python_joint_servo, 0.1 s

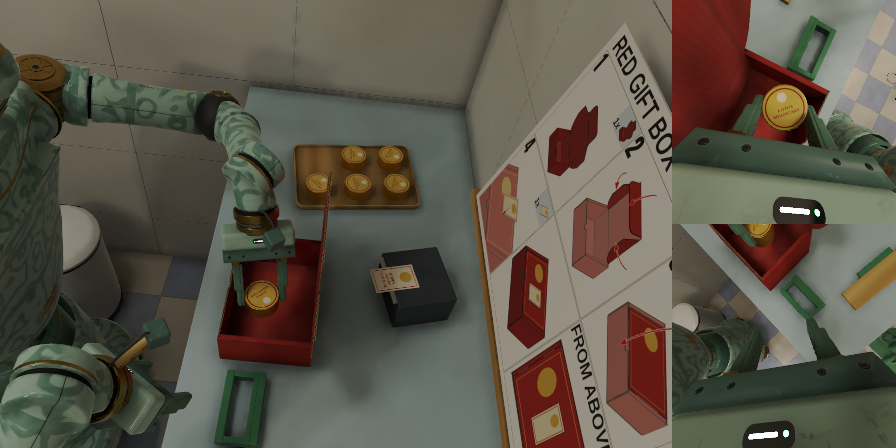R joints 80 58 -25 123 -124 126 -44, 476 -240 199, 25 44 -86, 87 -50 0, 61. L joints 95 15 -62 92 -133 104 -36, 571 -38 119, 13 -46 -88, -97 -26 -1, 55. Torso joints 166. Base. Camera 660 -527 919, 2 63 -77, 99 9 9
right.servo_j([1.392, 1.017, -0.444, 2.146, -2.166, 2.206, -0.774])
right.gripper.move(0.061)
left.servo_j([1.655, 0.268, -1.082, 1.608, -2.328, 1.811, -0.634])
left.gripper.move(0.055)
torso.move(0.166)
base.move(0.000, 0.000, 0.000)

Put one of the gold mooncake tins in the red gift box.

right.servo_j([1.391, 1.017, -0.443, 2.146, -2.165, 2.205, -0.774])
left.servo_j([1.641, 0.228, -1.093, 1.567, -2.312, 1.777, -0.679])
left.gripper.move(0.046)
base.move(0.000, 0.000, -0.001)
